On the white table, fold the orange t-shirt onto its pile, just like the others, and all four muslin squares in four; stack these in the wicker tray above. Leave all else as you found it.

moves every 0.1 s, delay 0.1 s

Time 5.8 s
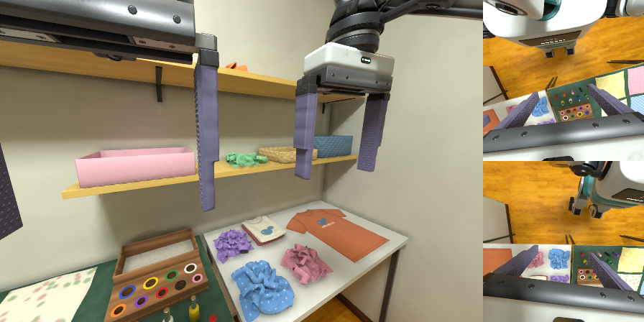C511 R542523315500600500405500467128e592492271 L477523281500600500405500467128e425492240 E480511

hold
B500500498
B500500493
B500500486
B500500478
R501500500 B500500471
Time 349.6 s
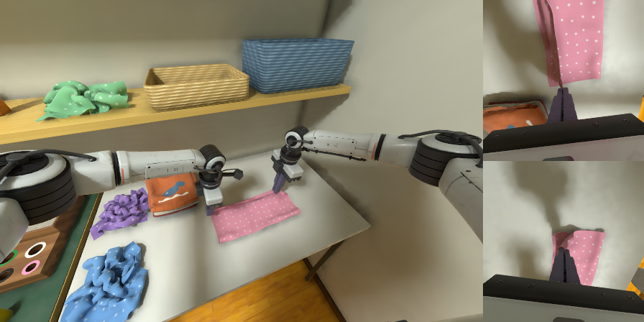C540 R539640358489599502534506406003e595552302 L472641333485599501533506406002e428548286 E488540

R498514513 L495514511497500500500
R498512511499500499500 L495513509497500500500
R499511509498500498500 L495511508498500500500
R499510508 L496509506499500500500
R500508506499501499500 L497509504499500500500
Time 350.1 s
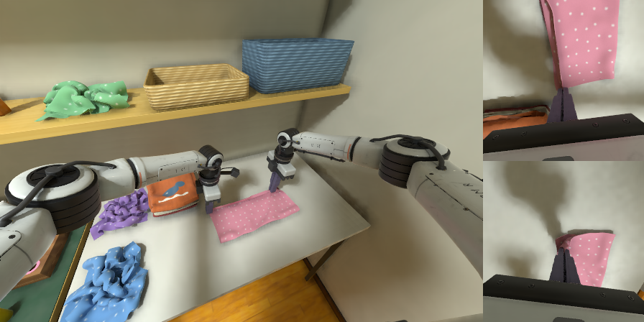C540 R537647364491600498534501406003e584557306 L470647339487599497533502406002e434555286 E488540

R501506504 L498507503499500500500
R502504502500500499500 L498504502
R502503501
R502502501
hold
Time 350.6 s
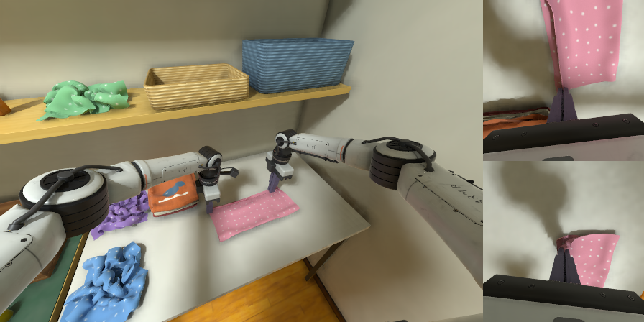C540 R536649365491600497534500406003e581559307 L470649340487599496533500406002e436557286 E488540

hold
R502501501500500499515 L498501500499500501506
R502501502 L497501500499500501515
R501501504 L497502502
R499501505500500499525 L498501504500500500520
R497500506 L499500505
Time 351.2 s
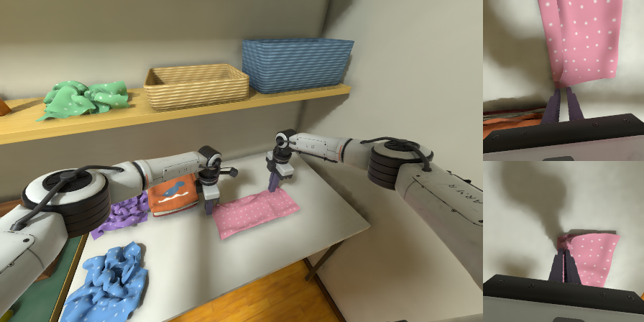C540 R537649366492600497534500406015e579559307 L469650341487599495533500406017e437558286 E488540

R497499507 L497499507
R497497507502500501500 L497498509501500501500
R497495507503500501500 L497496509503500501500
R498492506503500501500 L498492506504500501500
R498490503504500501506 L498489504504500502506
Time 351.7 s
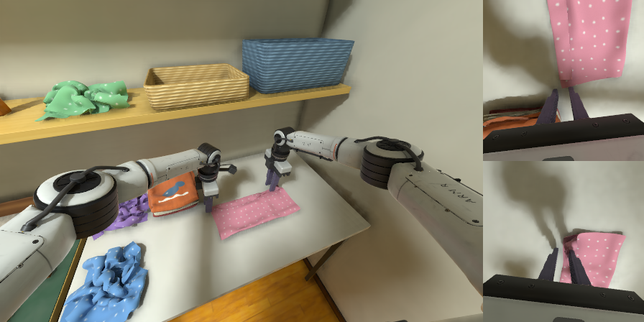C540 R535648370491600499534502406028e576559308 L468649345486599497533502406028e440558286 E488540

R501486499504500501500 L500486501504500502500
R502483497504500502500 L501483499504500501500
R501484497503500502500 L501484497503500501500
R501488496502500501500 L501488496502499500500
R499492497501497500500 L505493494502497499500
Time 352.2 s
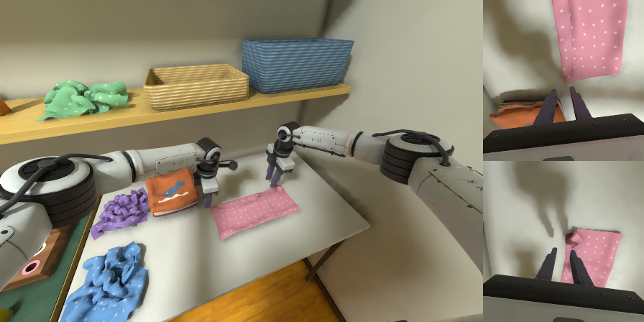C540 R535640370489599506533510406034e585554306 L468641345483599505533510406034e434551286 E488540

R498496497501494500507 L510495492503495498506
R496496496501491500500 L516496488505492496500
R495495496501488500500 L519495485506490495500e488490498
R494494496501487500500 L520494483506489494500e489488498
R494494496502488500500 L520495483506488494500
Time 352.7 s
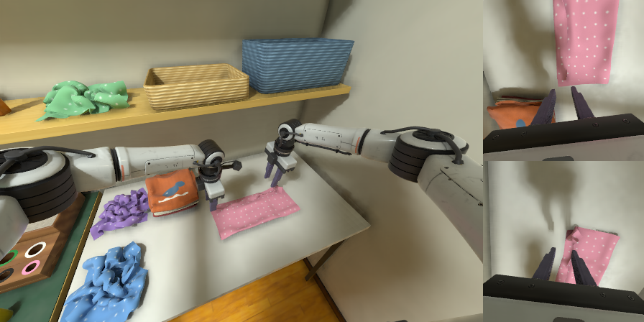C540 R534637368488599507546512412041e587552306 L474638339488599511544515412040e428547286 E488540

R495494496502488500500 L521495483506489494500
R495494496502488499500 L520494483506489494500
R495493496502488499500 L520493483506489494500
R495494495502487500500 L520494483506489494500
R495494495501487500500 L520495483506489494500
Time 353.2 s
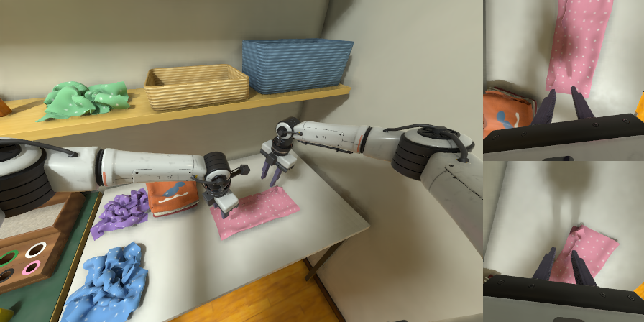C540 R531634366487599508565514426041e588551305 L485635330496598521564519426040e424543285 E488540

R494494496501488500500 L520494484506488494500
R494494495502488500500 L520494484507488495500
R495494495502488500500 L520494483507489495500
R495494495502488500500 L520494483506489494500
R495495496501488500500 L518494485506489494500
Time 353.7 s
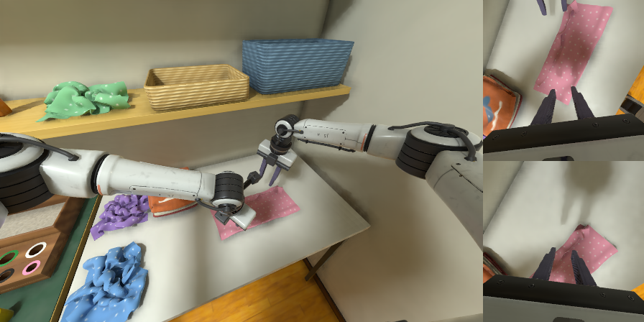C540 R528630363485599508581517444041e590550305 L496631320500594534580520444040e427541285 E488540

R496496497501490500500 L515496487505492496500
R497497498501494500500 L510497491503494497500e509497501
R499498499500497500500e498497502 L505498495e506497501
L501499499500499500500
R499499500
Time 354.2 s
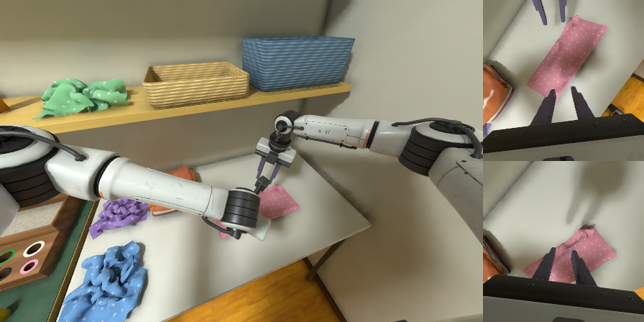C540 R526627361484598508589517457041e590547305 L503627314502591541589517457040e431539286 E488540

hold
R499500500500499500500 L501500501
R496501499501496499500 L505501505501498499500
R492503497501492498506 L511502510502495498506
R488506495501488497500 L516504514502492497500
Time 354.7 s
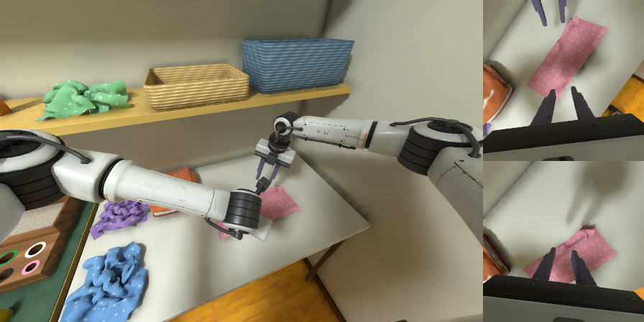C540 R525628361485599507590517460041e589548305 L504629315502591541589517459040e432541286 E488540

R486508495501485496500 L519505517503491496500
R485509495501483496500 L519507516504490495500
R486510494502483496500 L518508515504490495500
R488511495502483496500 L516509514504490496500
R489512496501483497500 L514510514504490496500
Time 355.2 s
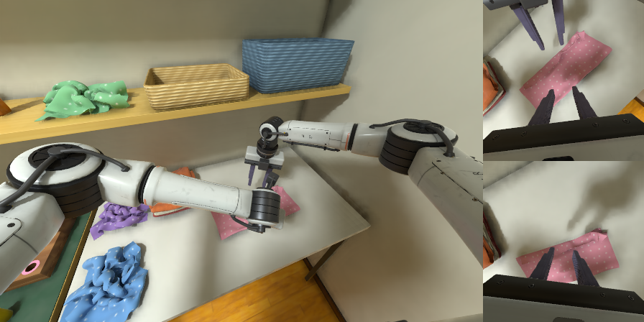C540 R518631359489599506598512485047e581549308 L513632323501589546596513474046e443547287 E488540

R491513497501483497500 L512511512503490495500
R492513497502484496500 L510512510503491495500
R493514497502485497500 L507513508504492496500
R495516497501487497500 L506515507503492497500
R496518498501490498500 L505517507502493497500
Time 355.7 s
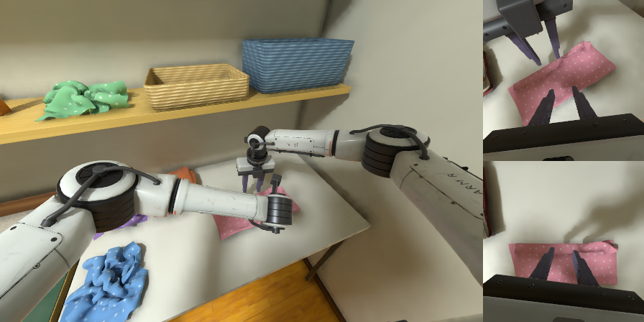C540 R513639357495600506598504520047e574553309 L520638330498586552600505495046e451555286 E488540

R497519498501491498500 L504519506502495497500
R498518498501492498500 L502518504502496498500
R499515499501494499500 L502514501502497498500
R500512499 L501511500
R500509500500499500500 L499509500
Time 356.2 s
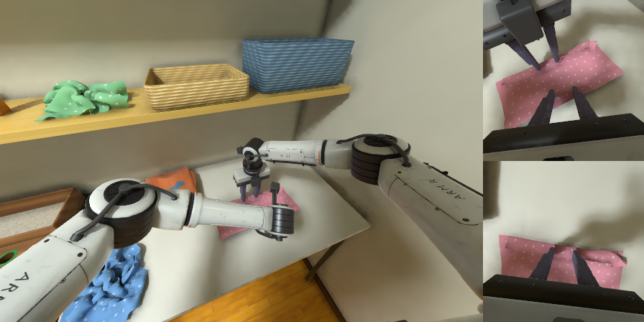C540 R511649355498600507593500536047e570557309 L522648332497584554600501505046e456562284 E488540

R500505501 L499506500500499500500e499510497
R500504500 Le498511497
L499504500
hold
hold
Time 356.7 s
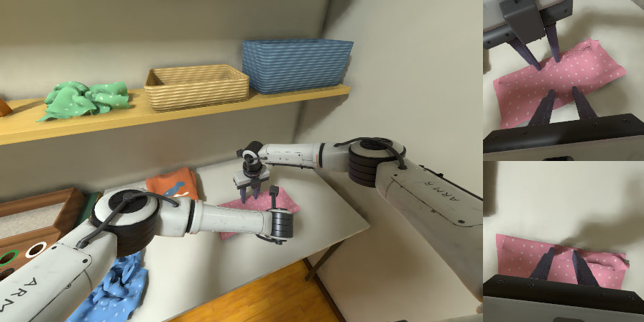C540 R511651356498600507593500537047e569559309 L522650333496583555600500506046e455566283 E488540

R500504500500500500490 L500504500499500500490
R500504500500500500490 L500504500499500500490
R500504500500500500490 L499504500499500500490
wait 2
L500504500
R501504500500500500492 L500504500499500500493
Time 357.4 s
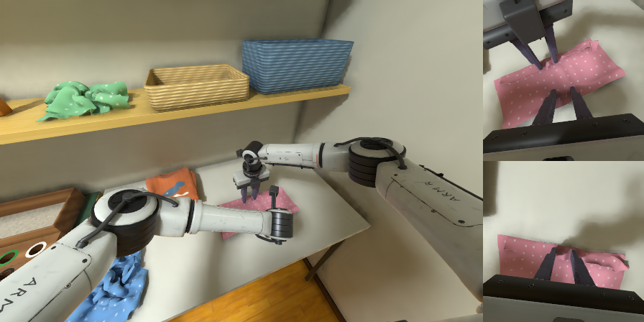C540 R511651356497600507593500537037e569558309 L522650333497583555600500506036e455566283 E488540

hold
hold
hold
hold
hold
R501504500500500499491 L500504500499500500491
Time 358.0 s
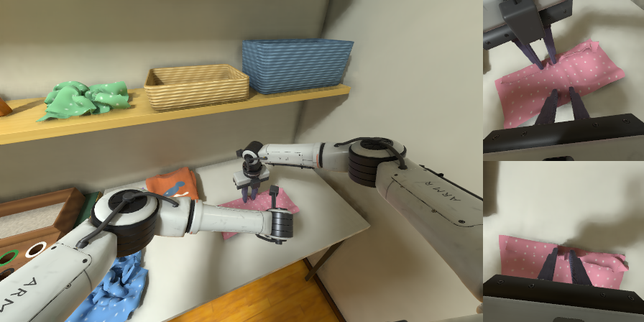C540 R511651356497600507593500537030e570558309 L522650333497583555600500506030e455566283 E488540

hold
hold
hold
hold
hold
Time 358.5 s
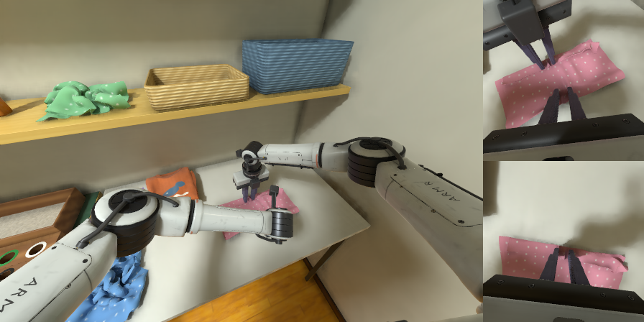C540 R511651356498600507593500537021e569558309 L522650333496583555600500506022e456566283 E488540

R502504501500501500492 L500504499499501500492
hold
R502504500
hold
hold
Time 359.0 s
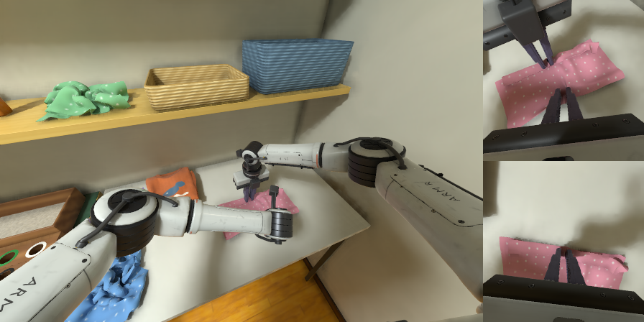C540 R511651356497600507593500537014e569558309 L522650333497583555600500506015e455566283 E488540

hold
R502504500499500500494 L500504499499500500493
hold
R502504501500500499494
L500504499499500500503
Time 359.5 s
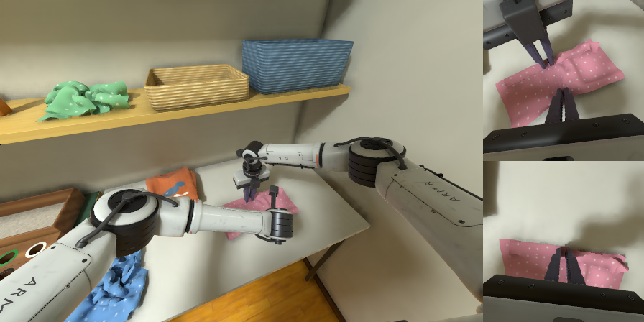C540 R511651356497600506593500537010e569559309 L522650333497583555600500506006e455566283 E488540

R501504500
hold
R501504500500500500495 L501504499499500500495
R501504500500500500495
hold
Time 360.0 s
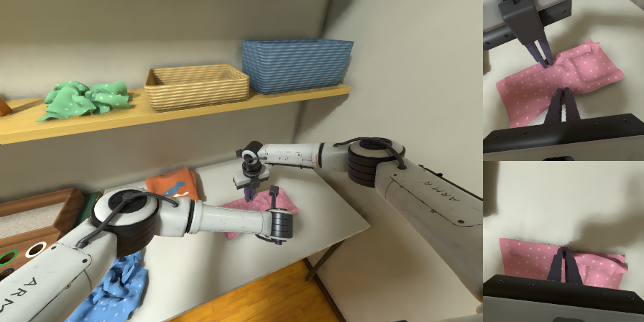C540 R511651356498600507593500537008e569558309 L522650333497583555600500506008e455566283 E488540

L500504499
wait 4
R502502501 L500503499
R502500500500501501500 L500502499499501501500
R501496500 L500499499
R500492501499501501500 L499496499499501501500
R500489501499501502500 L499493499499501502500
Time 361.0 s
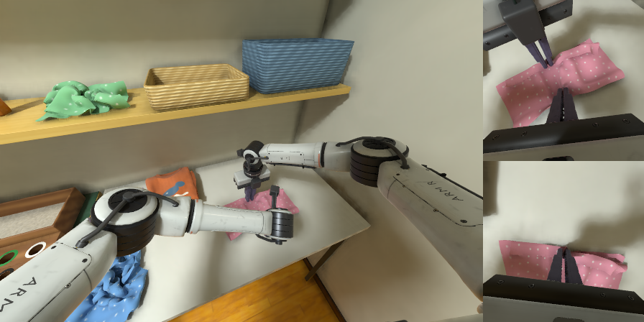C540 R511650355497600507593501537007e570558309 L522650332496583555600501505003e455566283 E488540

R501488500499502502500 L499491499499501502500
R501487500499505504500 L499490499500504504500
R501486500498509506500 L497488499500508506500
R503484500497511507500 L495486498500510508500
R505483500497512507500 L493483497500511508500
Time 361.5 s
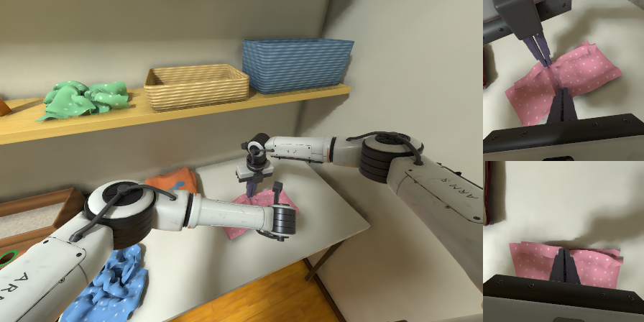C540 R512643355491599505595508529003e575555308 L521644332495583555600508498002e455562284 E488540

R506482500497513508500 L492482497500512508500
R506482500497514508500 L491481497500512509500
R506483501498514508500 L491482496501512509500
R506484500498513509500 L492483497501512509500
R505484499498513509500 L492484498501511509500
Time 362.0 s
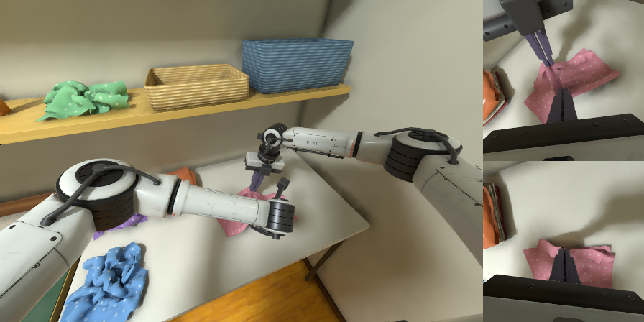C540 R515634355477597504597523503003e587553306 L516634330494582557594524476002e450552286 E488540

R505485498499513509500 L492485499501511508500
R505485498500513508500 L491485500502511508500
R505485498500513508500 L491485500502511508500
R505485498500514509500 L492486500502511509500
R505486497499514509500 L492486500502511509500
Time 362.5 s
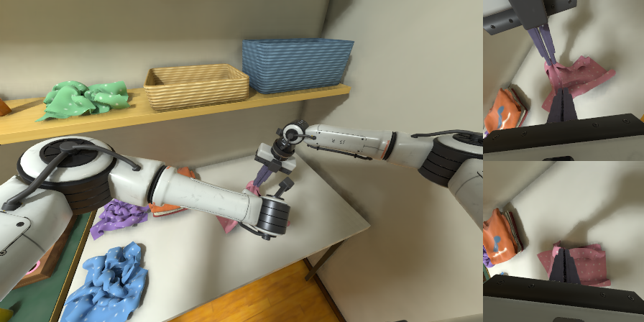C540 R517626355464593510591537481003e600551300 L512626330495579561583538459002e446543287 E488540

R504487496500513509500 L492486501502511508500
R503487496500513508500e519494487 L491486501503512507500
R503487496501514507500 L492487502503512507500
R503487496502514506500 L492487503503512506500e489481497
R504488496502514506500 L492487504503512505500
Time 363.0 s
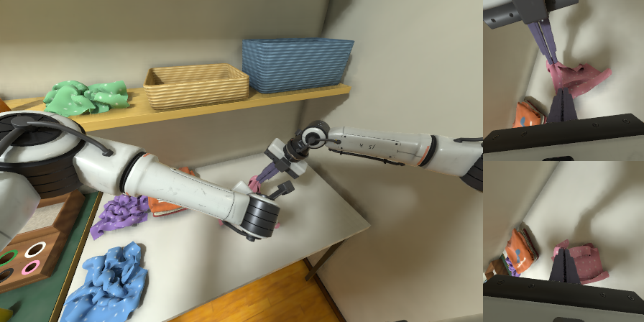C540 R520617352453585523574552457003e611549292 L507618330498575567563553443002e441535287 E488540

R504488496502515506500 L492488504504512505500
R503488495502515506500 L492489505504512505500
R503489495502514506500 L492488505503512505500
R503492496502511505500 L493491504502509504500
R502494497501507503500 L495495503502506503500
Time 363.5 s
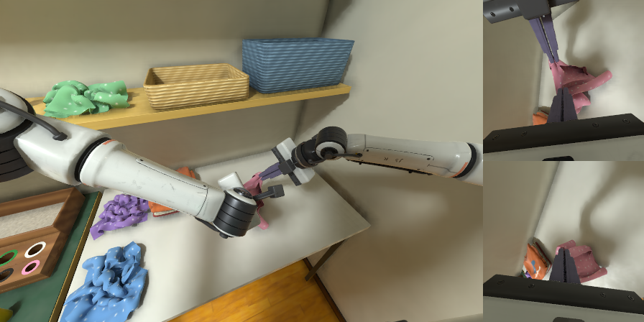C540 R521610350452579539555561443003e618548285 L503611333506570571545561435002e433526284 E488540

R501497499500504502500 L498497502501503502500
hold
L500500500500500500500
hold
hold
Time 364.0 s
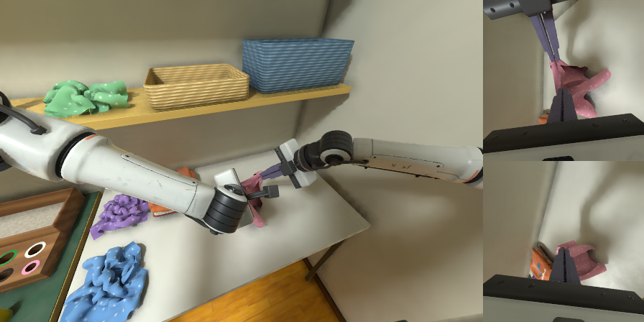C540 R522608349453576544546564439003e620548284 L502609334509569572537564433002e431524284 E488540

hold
hold
hold
hold
hold
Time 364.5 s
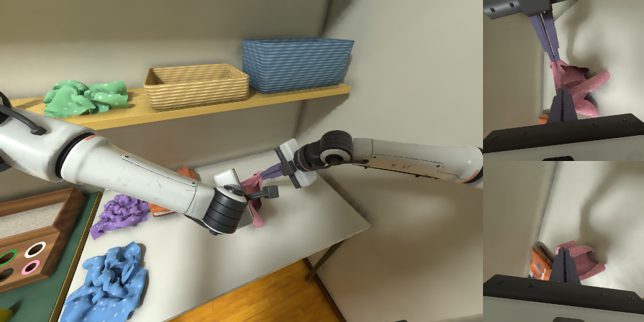C540 R522608349453576544547564439003e620548284 L502609334510569572537564433002e431524284 E488540

hold
hold
hold
hold
hold
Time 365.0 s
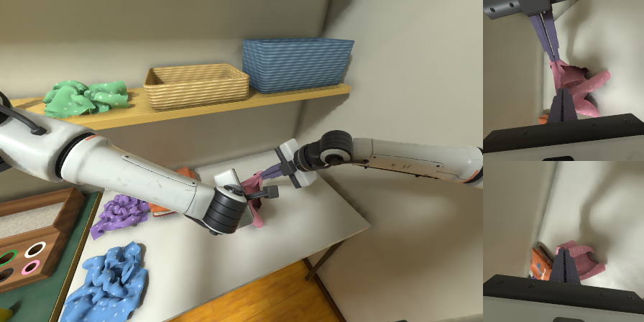C540 R522608349453576544547564439003e620548284 L502609334510569572537564433002e431524284 E488540

hold
hold
hold
hold
hold
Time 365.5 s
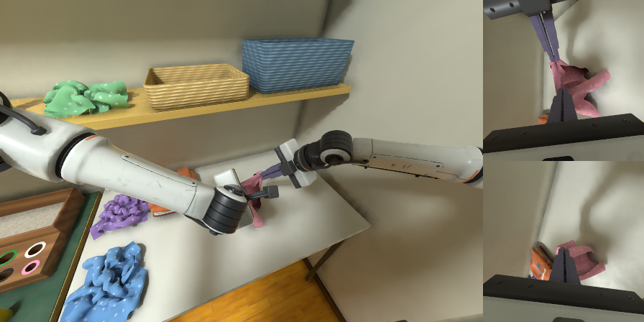C540 R522608349453576544547564439003e620548284 L502609334510569572537564433002e431524284 E488540

hold
hold
hold
hold
hold
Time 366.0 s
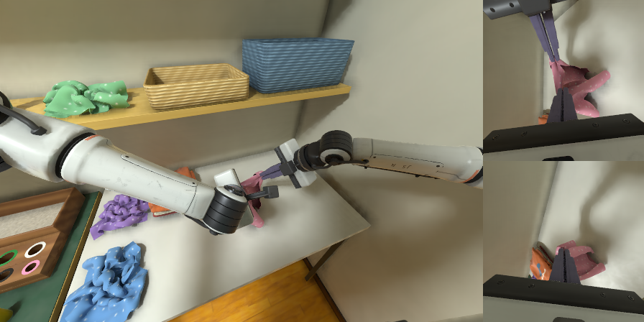C540 R522608349453576544547564439003e620548284 L502609334510569572537564433002e431524284 E488540

L500500500500500500515
L500500500500500500507
hold
hold
hold
hold
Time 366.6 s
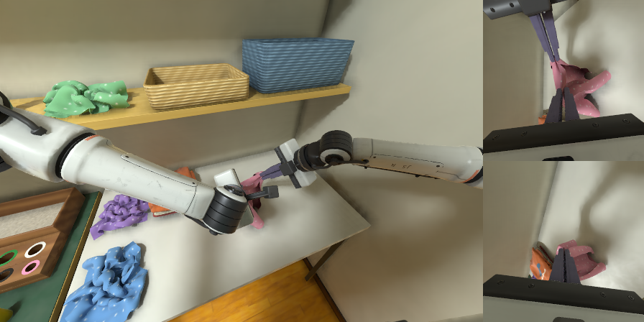C540 R522608349453576544547564439003e620548284 L502609334510569572537564433007e430524284 E488540

L500500500500500500513
hold
hold
hold
hold
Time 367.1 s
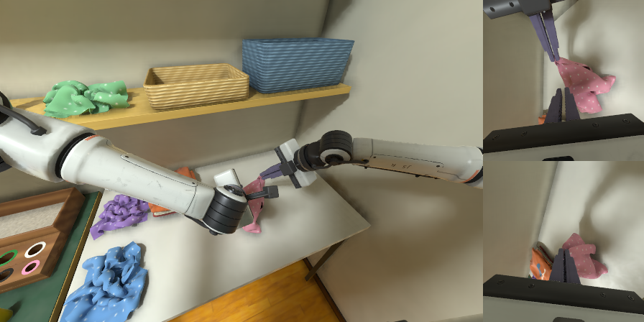C540 R522608349453576544547564439003e620548284 L502609334510569572538564433008e430524284 E488540

hold
L500499500500500500510
R500499500 L499498498
R500497500 L498496495500500500507
R500493500 L495490489
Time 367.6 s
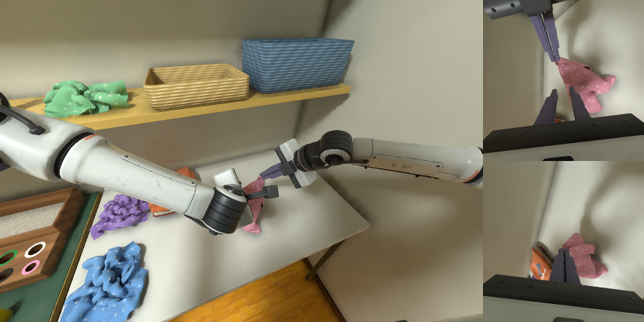C540 R522608349453576544547564439003e620548284 L501609333510569572537564433031e430524283 E488540

R500490500 L491485483500500500507
R500486499 L488486481
R500484499499500500500 L485491483499501499500e482488492
R498481497497501500500 L482496486496503497500
R496478494495502501500 L479500487493505496507
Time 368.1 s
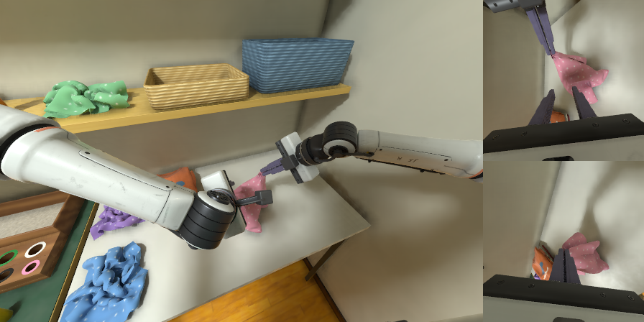C540 R522602349453576544547564439003e620547284 L496603325511569571537564433045e423519280 E488540

R493476490494502501500 L476502487491507495500
R491472487494502501500 L475502486491507494500
R489469484494502501500 L474502486492506494500e456497470
R488469483494502501500e493484506 L473501486492506494508e460495466
R488470485494502502500 L473501486491507494500e464495464
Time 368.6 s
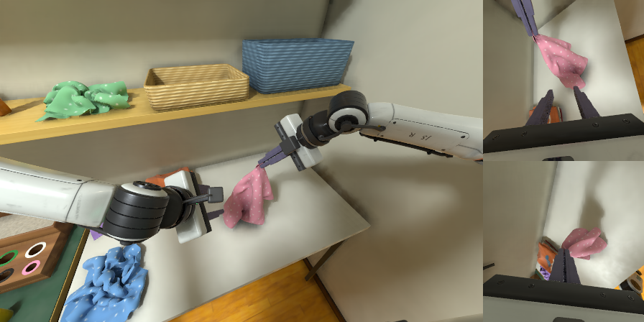C540 R518588343453580538543558431003e618542286 L483603318526577558534549420052e399517268 E488540

R487471486494502502500 L474501487492506495500e467500465
R486473487494502501500 L475501489494504495500e470509468
R485474488495502502500 L476501490495502496505e473514470
R484475488496502502500 L475502490495501497500e476517471
R484476488495502502500 L476503490496500497507e478519471
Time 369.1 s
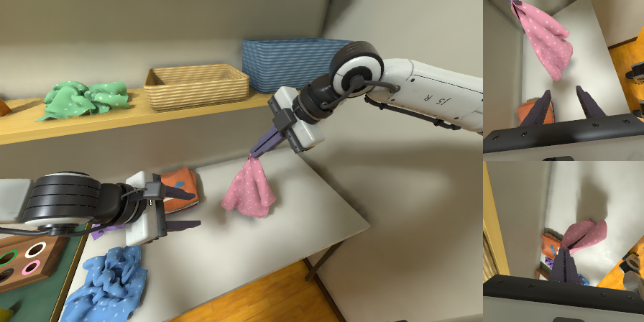C540 R511572335451582531538552423003e613533290 L468604311539580545531535412065e381520249 E488540

R483476488495502502500 L476503491496500497500e482518472
R481477488496502502500 L477503491496501497500e484519472
R480477488496502502500 L477503493496501497500e487517474
R480477488496502502500 L477504493496501497500
R483483491497502502500 L482503494496501497500
